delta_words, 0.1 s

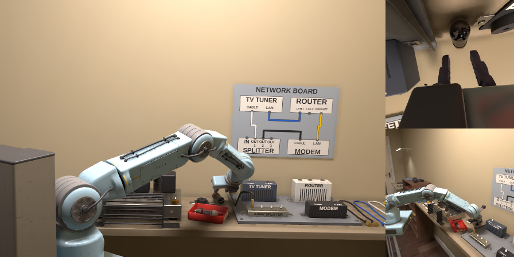R 151 490 1600, -22 68 70, -96 -1 -30, 35. Base. Camera 546, 1 15 99, 100 -3 0

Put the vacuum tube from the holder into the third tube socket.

R right 3 up 1 near 10 B500500500
